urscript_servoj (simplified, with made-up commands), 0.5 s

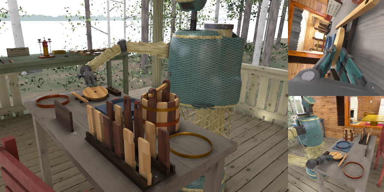R joints 93 51 71 101 -8 -49 -9, 711 -64 837, -17 95 -26, 5 -26 -96, 14. Torso joints 481. Base. Camera 734 1447 1271, -23 -92 -32, -97 24 1
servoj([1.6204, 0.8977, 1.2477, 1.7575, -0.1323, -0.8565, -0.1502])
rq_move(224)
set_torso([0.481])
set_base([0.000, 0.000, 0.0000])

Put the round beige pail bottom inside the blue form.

servoj([1.6451, 0.9011, 1.2457, 1.7657, -0.1283, -0.8581, -0.1309])
rq_move(254)
